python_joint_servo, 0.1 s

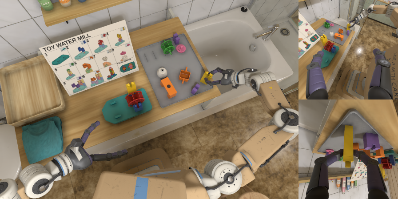R joints 98 83 -117 74 -34 36 -32, 444 -541 930, 56 43 -71, -61 79 0, 15, tips 0 -17 144, 0 15 145. L joints 98 32 -40 144 -74 5 -116, 275 13 1215, 25 -82 -52, -89 -40 21, 126, tips 0 75 146, 0 -74 147. Torso joints 506. Base. Camera 141 -80 1880, 30 -12 -95, -37 -93 0
right.servo_j([1.715, 1.447, -2.042, 1.287, -0.585, 0.621, -0.554])
right.gripper.move(0.015)
right.move_thumb(0.000, -0.017, 0.144)
right.move_index(0.000, 0.015, 0.145)
left.servo_j([1.709, 0.560, -0.700, 2.505, -1.285, 0.090, -2.019])
left.gripper.move(0.126)
left.move_thumb(0.000, 0.075, 0.146)
left.move_index(0.000, -0.074, 0.147)
torso.move(0.506)
base.move(0.000, 0.000, 0.000)

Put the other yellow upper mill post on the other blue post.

right.servo_j([1.798, 1.469, -2.003, 1.318, -0.718, 0.598, -0.584])
right.gripper.move(0.000)
right.move_thumb(0.000, 0.014, 0.127)
right.move_index(0.000, -0.027, 0.116)
left.servo_j([1.709, 0.561, -0.700, 2.506, -1.285, 0.090, -2.018])
